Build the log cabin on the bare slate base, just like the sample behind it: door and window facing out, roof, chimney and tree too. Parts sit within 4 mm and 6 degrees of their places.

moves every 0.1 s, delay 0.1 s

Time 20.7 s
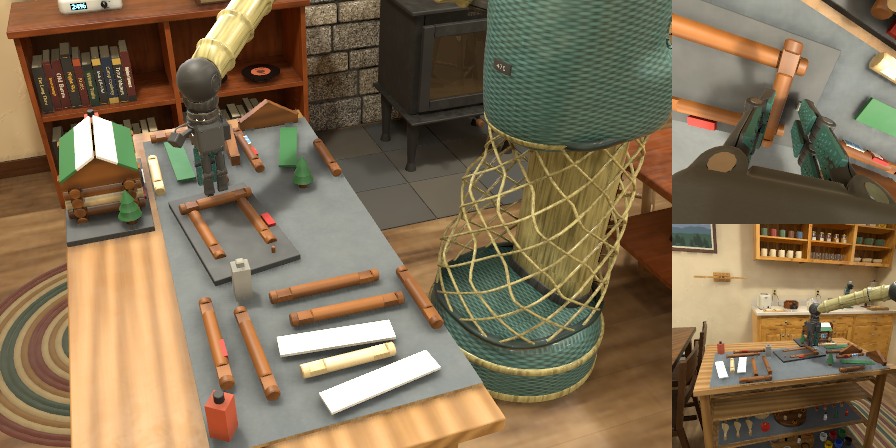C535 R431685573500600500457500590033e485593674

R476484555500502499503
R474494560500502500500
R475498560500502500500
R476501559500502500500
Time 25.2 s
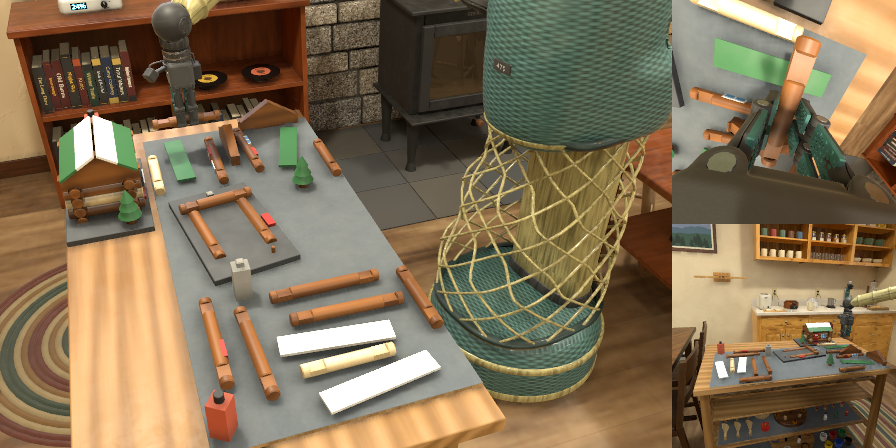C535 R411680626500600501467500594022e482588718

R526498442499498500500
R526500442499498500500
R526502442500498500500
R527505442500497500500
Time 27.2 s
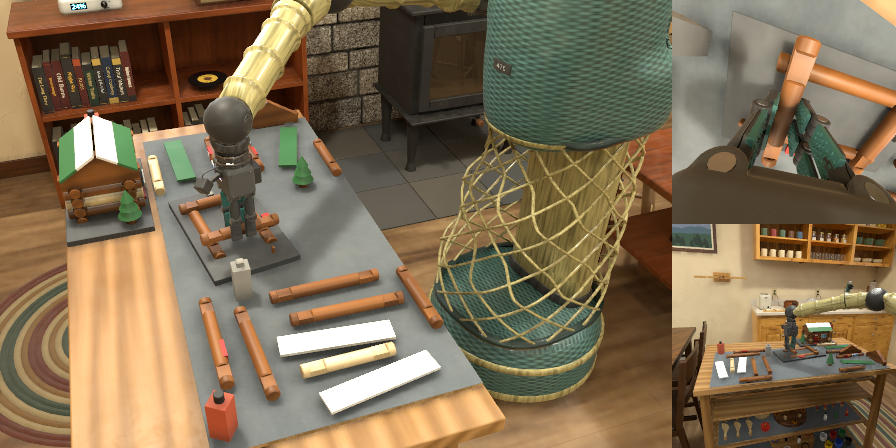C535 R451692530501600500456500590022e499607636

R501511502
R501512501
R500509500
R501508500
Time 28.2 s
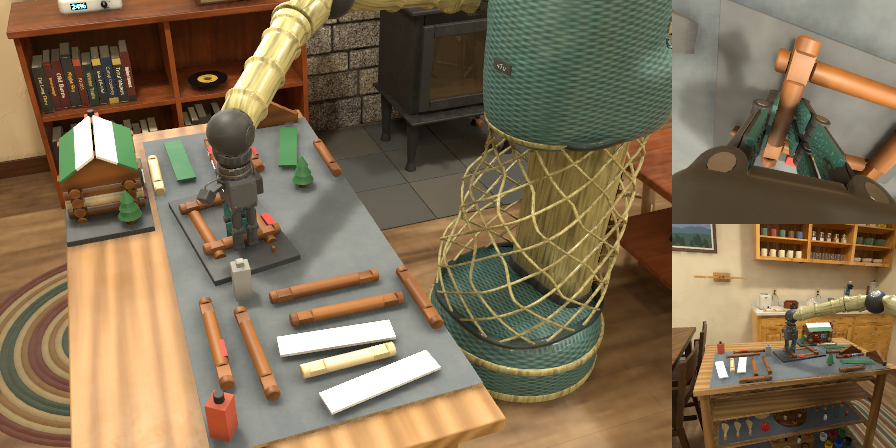C535 R451699530500600500455500590022e499610636

hold
hold
R500500500500500500513
hold
hold
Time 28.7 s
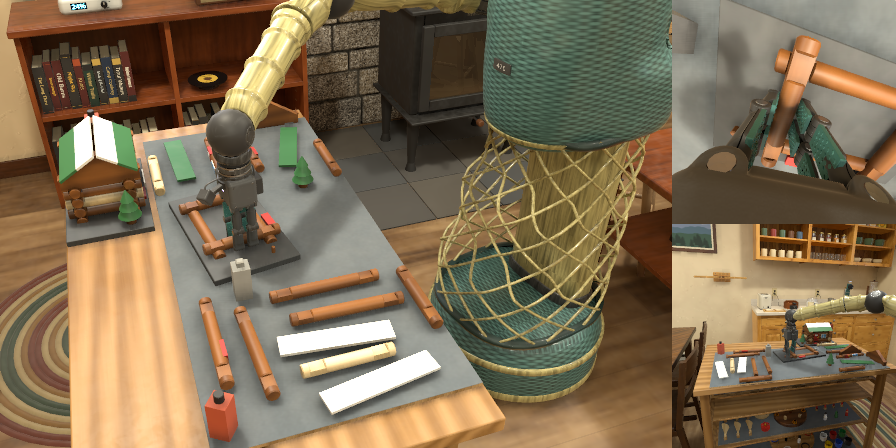C535 R451699530500600500456500590036e499610636

hold
R500497500
R500489500
R504477498
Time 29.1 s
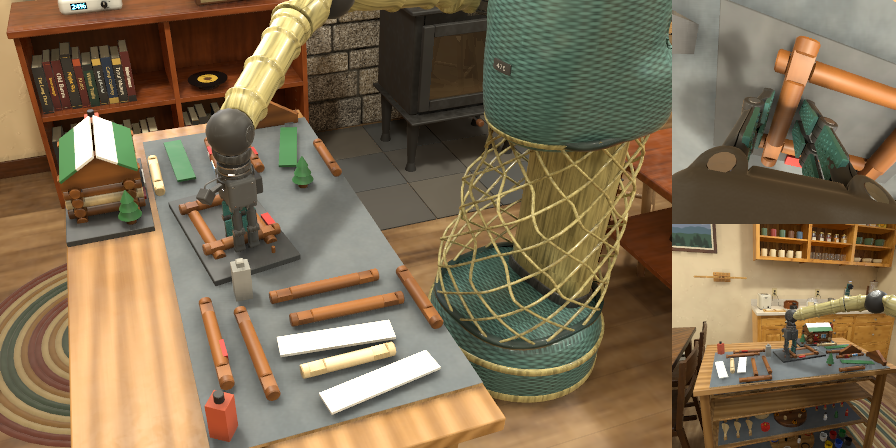C535 R451697530500600500456500590036e499609636

R512463492500501500500
R523459483500502500500
R537468472501503500500
R539481471501503500500
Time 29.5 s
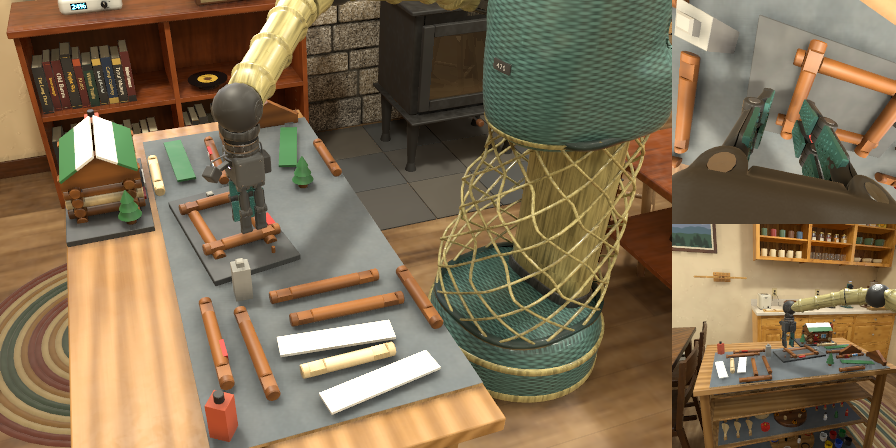C535 R461681523500600500458500591036e504601632

R523493483500502500500e505504493
R505497496e493514504
Re490518507
Re491519507
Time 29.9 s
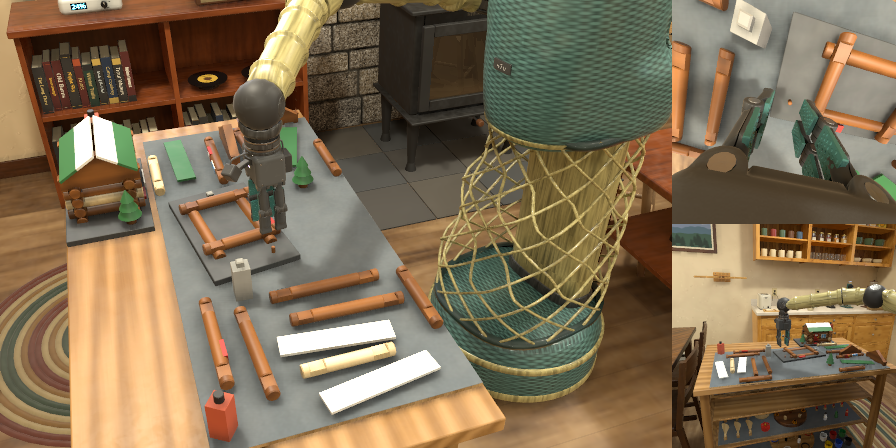C535 R466679519500600500460500592036e503605631

Re491522506
Re492523505
Re494521504
Re495521503
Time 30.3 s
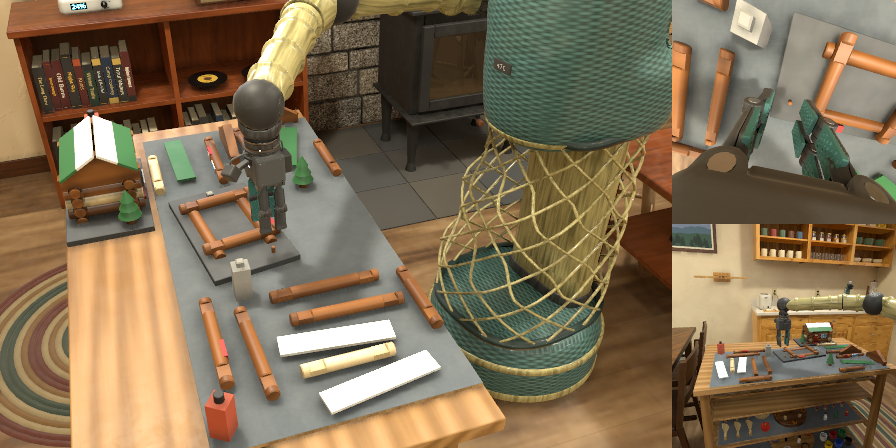C535 R466680519500600500460500592036e500614633

R509499494500501500508e500516496
R529500479500503500500e512508483
R547501466500504500500e523503470
R554504461500504501500e528503466
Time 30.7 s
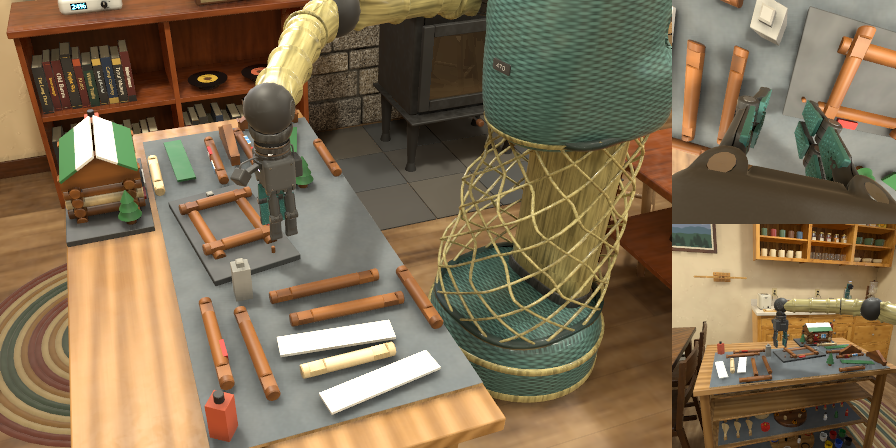C535 R477680510501600500463500593043e505618626

R553507462500504501500e530509466
R552510463500504500500e534512464
R550513463500504500500e538511465
R547513465500504500500e539511468
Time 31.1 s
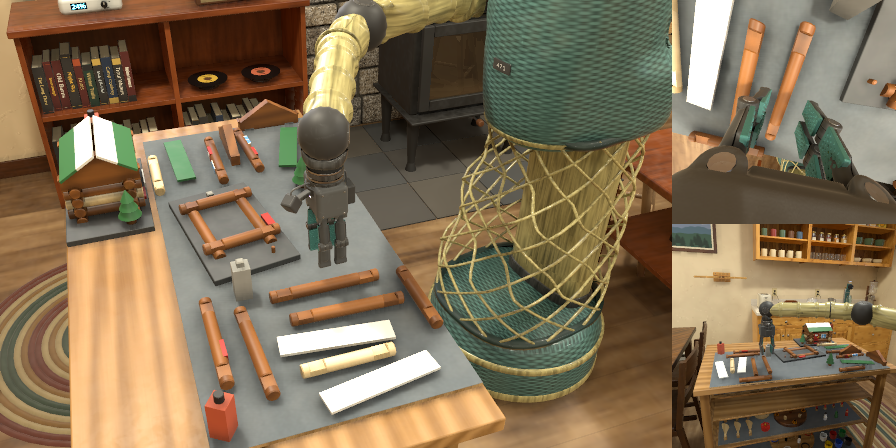C535 R500684493500600501469499595044e520623610

R540513472500503500500
R527513481499502500500
R515511490499502500500
R505505496
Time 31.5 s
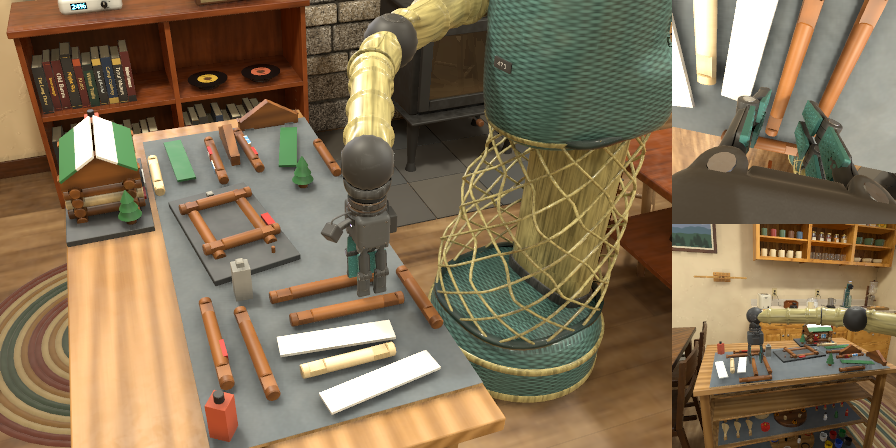C535 R512690483501600501473500596044e531627601

hold
hold
hold
hold
hold
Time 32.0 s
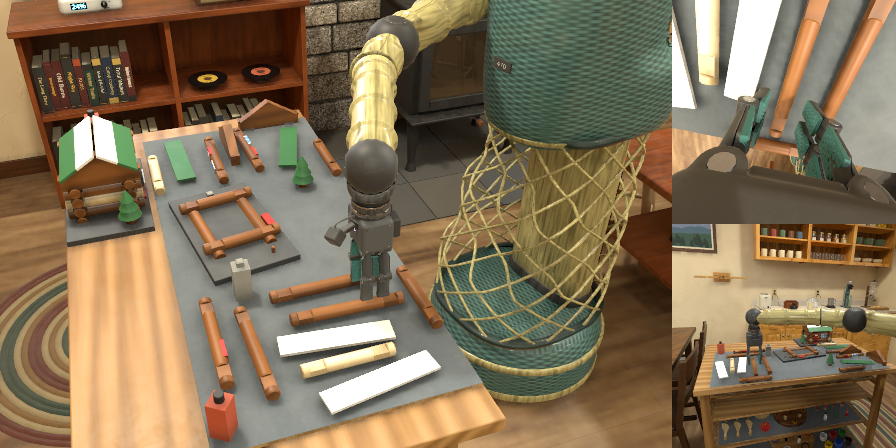C535 R512690483501600500474500596044e531627601

R499499500
hold
hold
hold
R500509502500499501500
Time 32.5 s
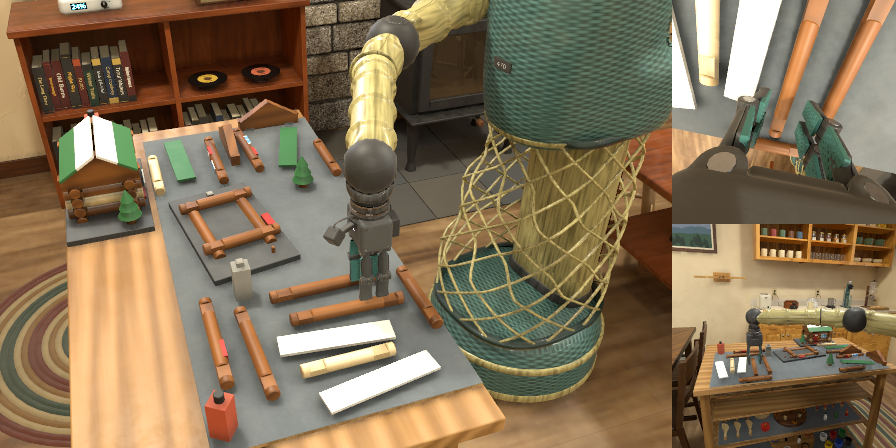C535 R512690483501600500474500596044e531627601

R500519503
R499524502
R499523501
R501517500
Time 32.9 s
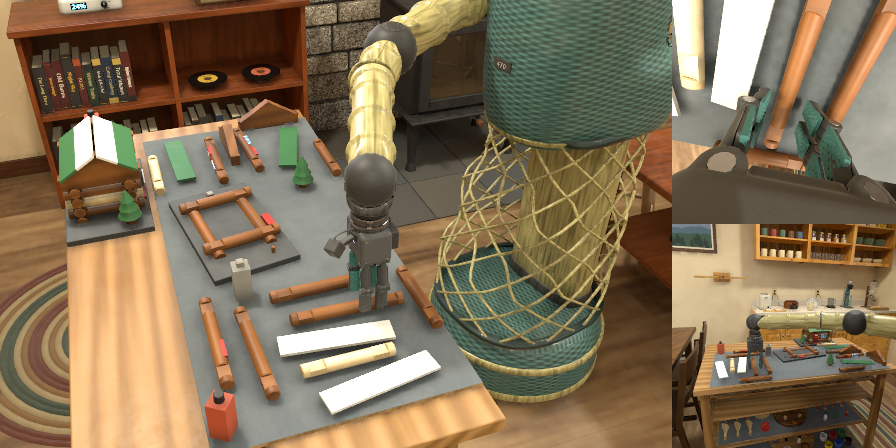C535 R512699484500600500473500596044e531632602

R501512500
R500506501
R500502501500500500472
hold
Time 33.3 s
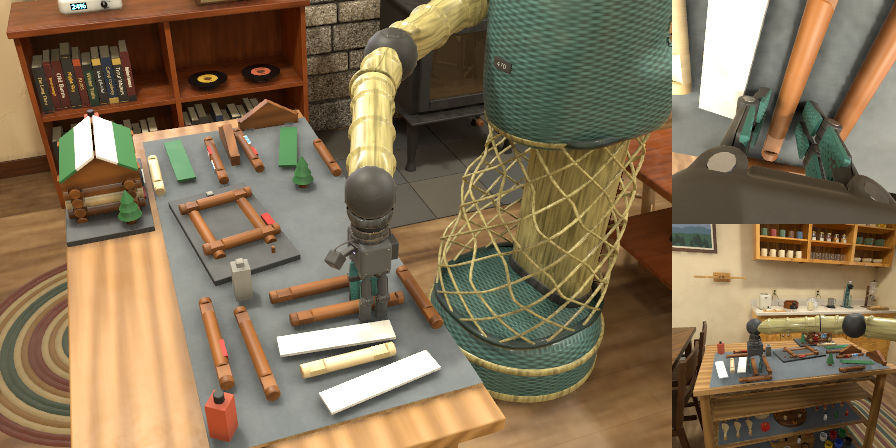C535 R512703484500600500473500596042e531634602

R500499500
hold
R500498500
R500491501
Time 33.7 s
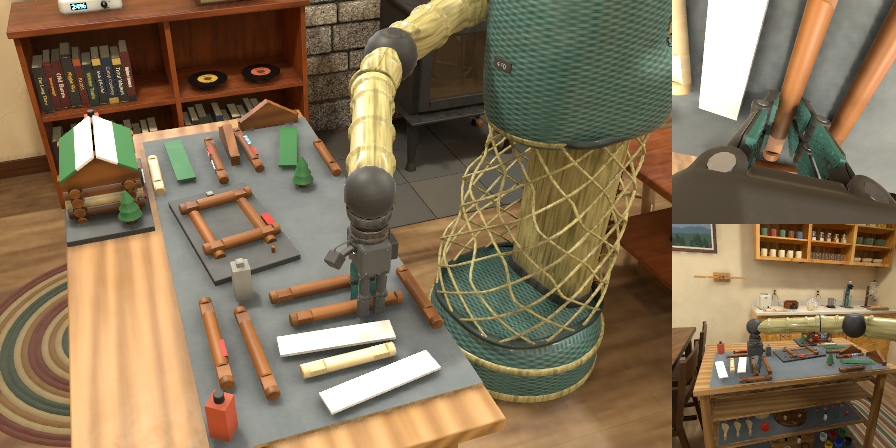C535 R512702484500600500473500596023e531634602

R498482502500499500500
R490472507500494500490
R480465514500489500500
R469465523500483500500
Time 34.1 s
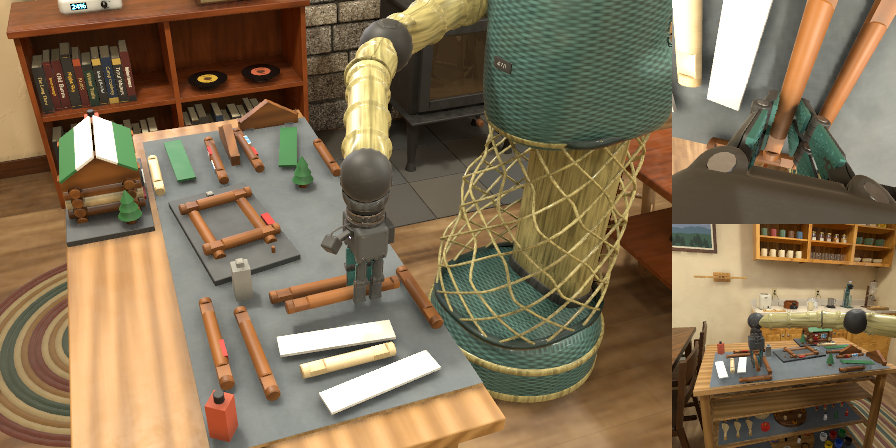C535 R508691487499600500464500593022e525627606

R460470530500477499500
R454477533500474499500
R452483535500474500500
R452486535500473500500
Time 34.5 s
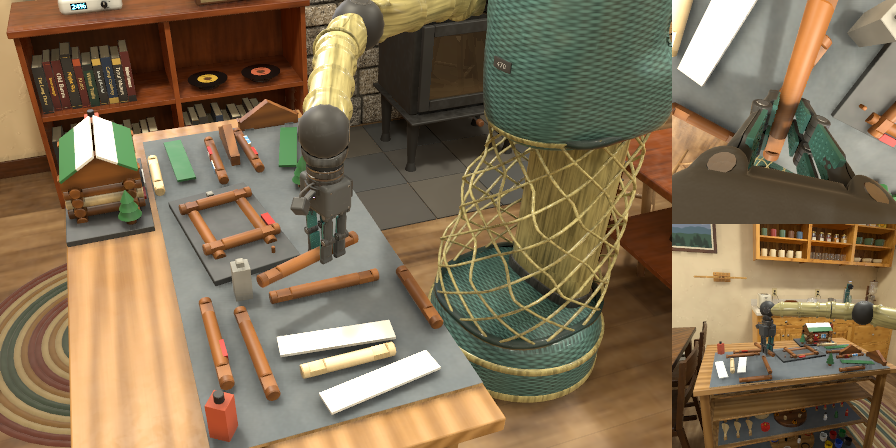C535 R491681499500600500436500577022e514622616

R452489536500472500500
R452493536500472500500
R450494536501472500500
R451496535501472500500
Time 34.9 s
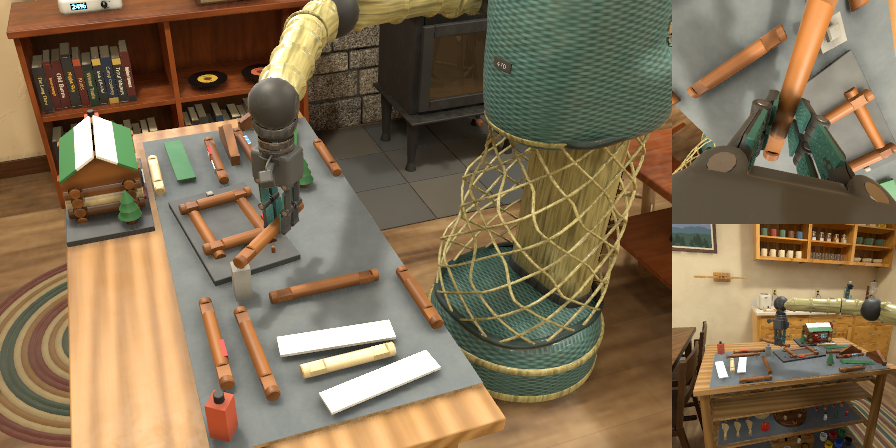C535 R470677516500600500410500543022e501619631

R451498535500472500500
R452501536500472500500
R451503537500472500500
R451506536500472500500
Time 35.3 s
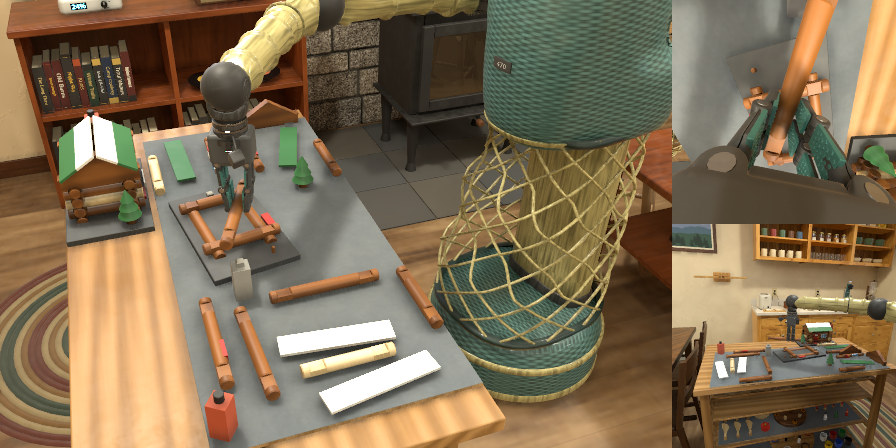C535 R449677533501600500400501502022e493619643

R452510534500473501500
R459517530500476501500
R466522526500480501500
R479522516500488501500
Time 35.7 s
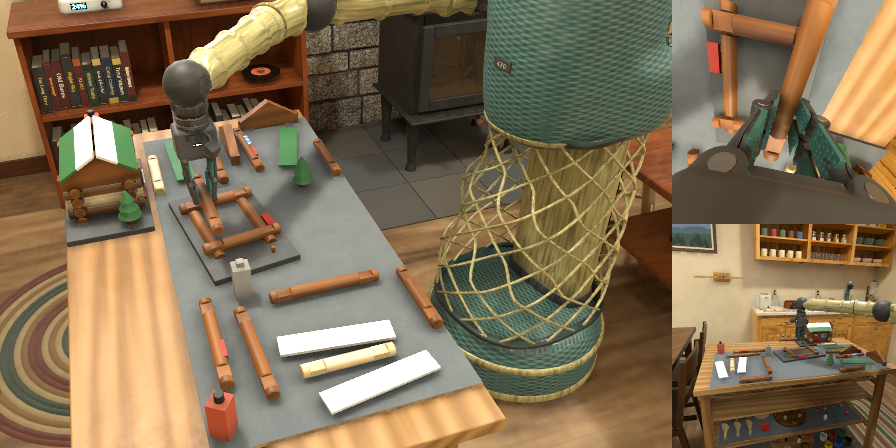C535 R429683548501600500407501464022e488622652

R491518507500494500500
R498510501
hold
hold
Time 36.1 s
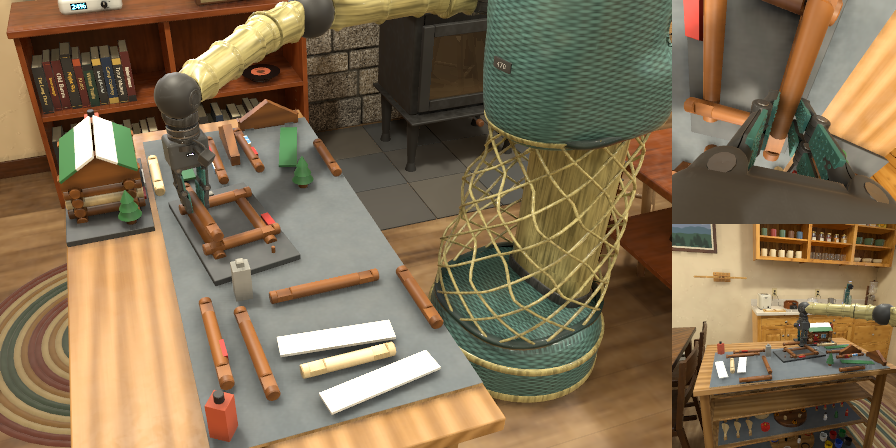C535 R425689551500600500410500456022e487627653

hold
R501506500
R501512500
R501512500
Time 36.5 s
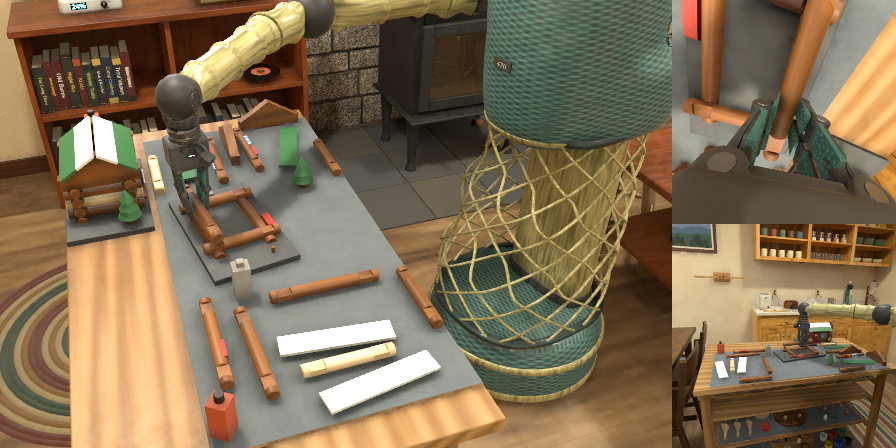C535 R425692551500600500410500456022e487628654

R500509500
R501508500
R501507500
R500504500
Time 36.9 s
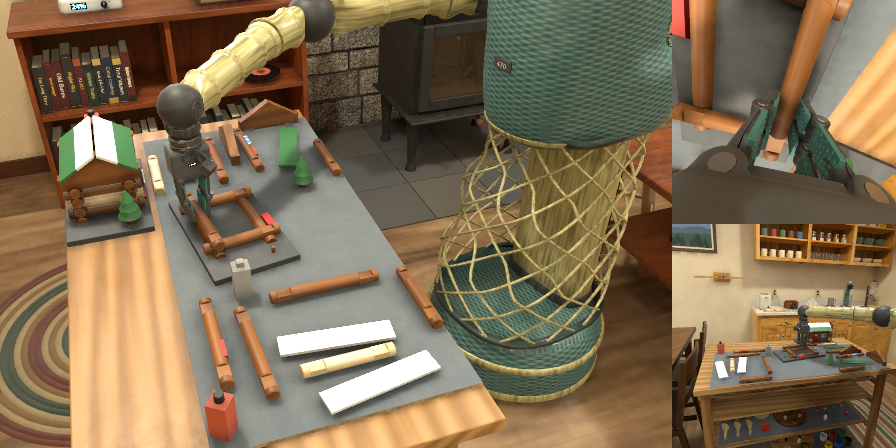C535 R426696551500600500410500456022e487630653

hold
hold
hold
R500500500500500500513
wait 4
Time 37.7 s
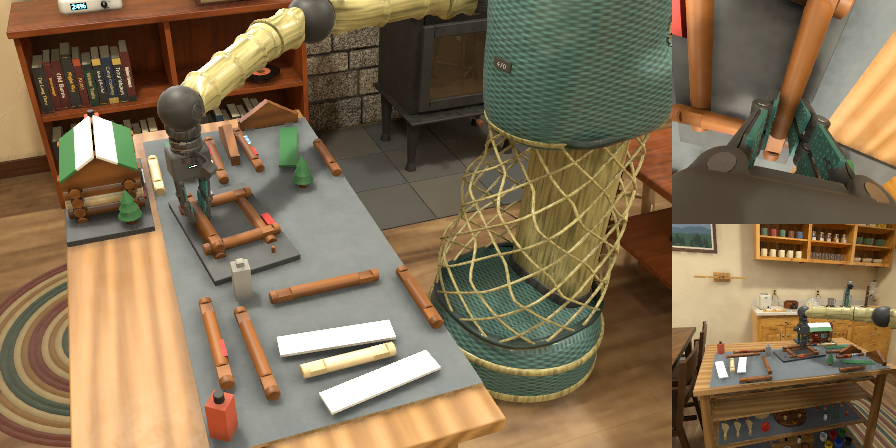C535 R425696551500600500410500456023e487630653

hold
hold
hold
R500496500
R500489500
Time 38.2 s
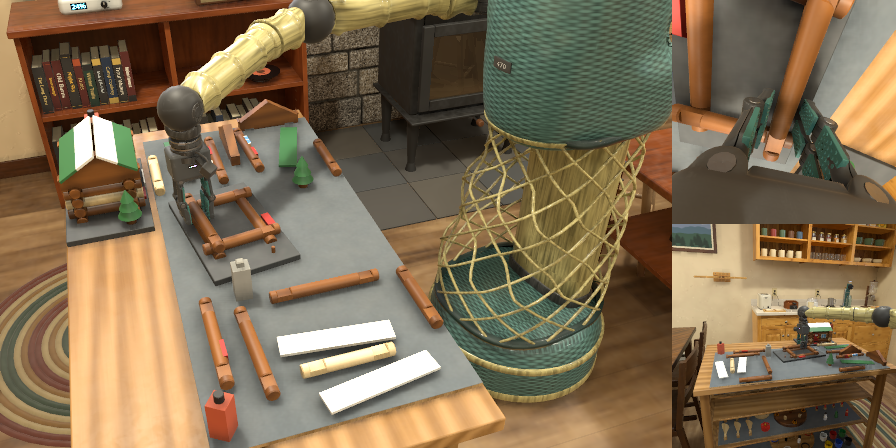C535 R425696551500600500410500456036e487630653

R501479500
R501470500
R500470500
R500476500
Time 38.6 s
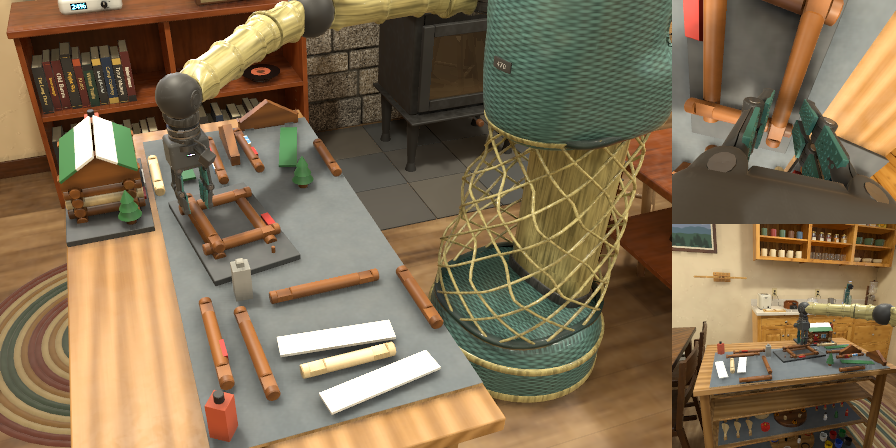C535 R425686551500600500410500456036e487624654

R500486500
R500494500
hold
hold
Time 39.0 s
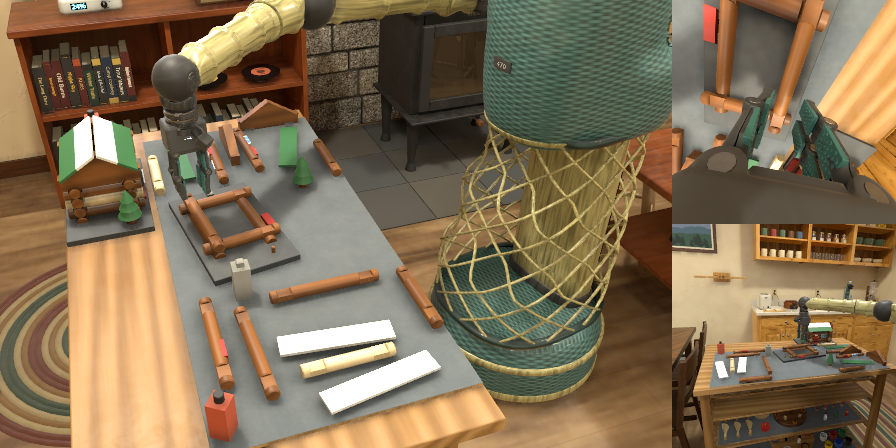C535 R425680551500600500410500456036e487622654

B501500501
B507500509
R500500499 B518500523
R500502496 B530501538
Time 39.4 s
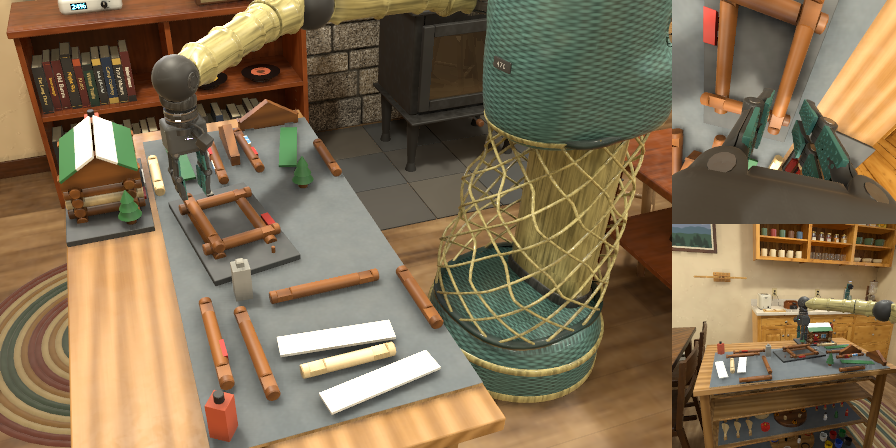C535 R426680549500600500411500455036e486622651

B540502550
R501502496 B547502558
R501500498 B550503561
B549503561
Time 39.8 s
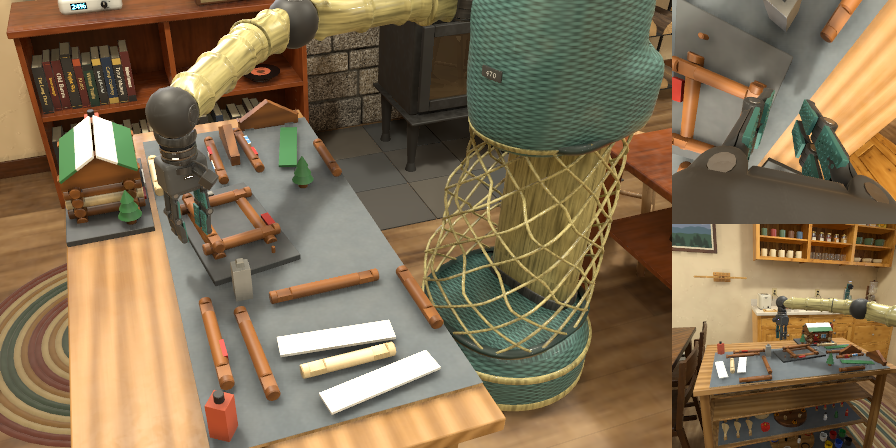C535 R432681508500600500418500442036e477622619

B544502554
B536502544
B526501532
R501497502 B513500515
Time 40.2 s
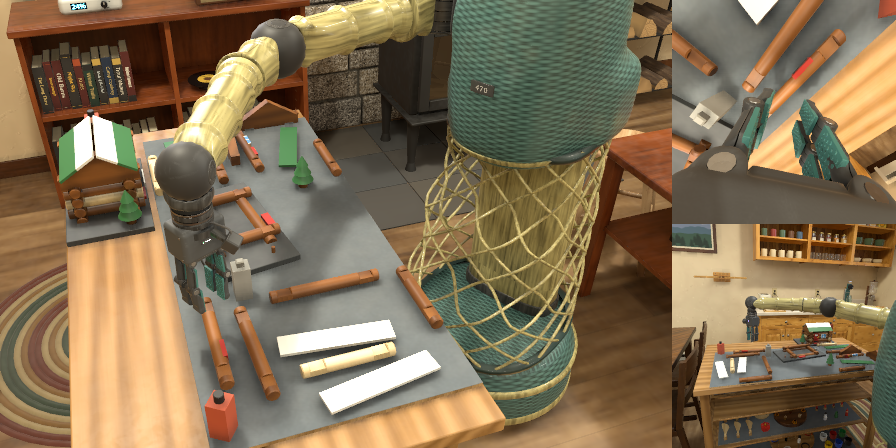C535 R445681463500600501429501430036e472622580

R498497505
hold
hold
hold
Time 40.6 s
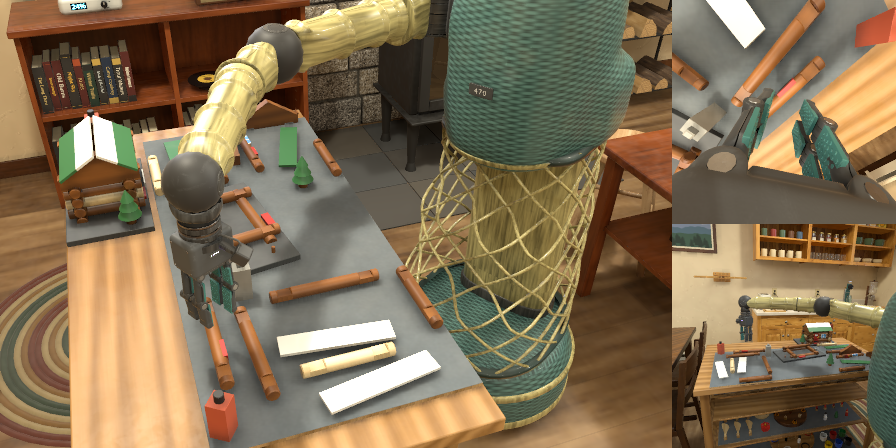C535 R448680457500600500431500428036e471622575

R500501499
hold
hold
hold
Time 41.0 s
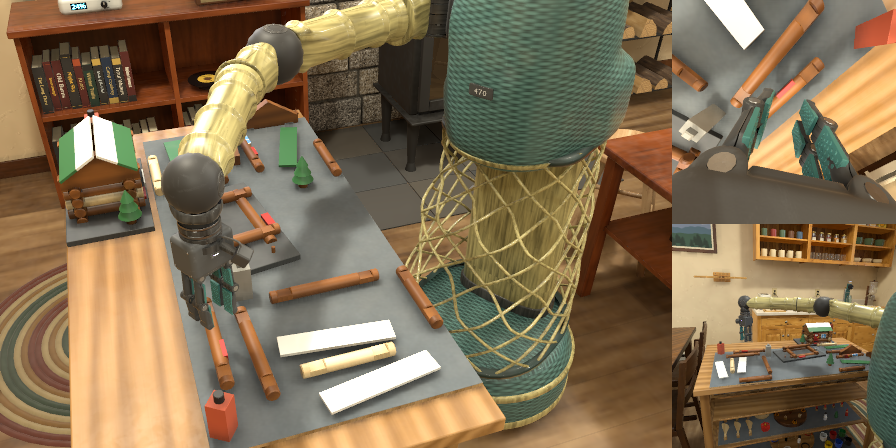C535 R448680457500600500431500428036e471622574

R500491500500502500508
R500483502500505500500
R498490505500513500500
R497507507500522500500
